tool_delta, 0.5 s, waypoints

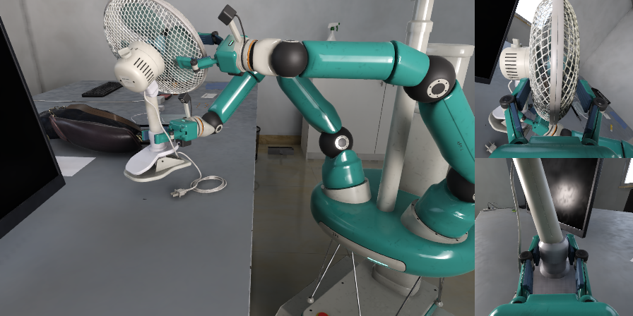R -224 282 839, -61 -7 -79, -79 0 61, 39. L -105 59 787, -89 -4 45, 41 -52 75, 76. Camera 429, 0 38 93, 100 0 0

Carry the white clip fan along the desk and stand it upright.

R521408583516501500461 L568449429515510501490
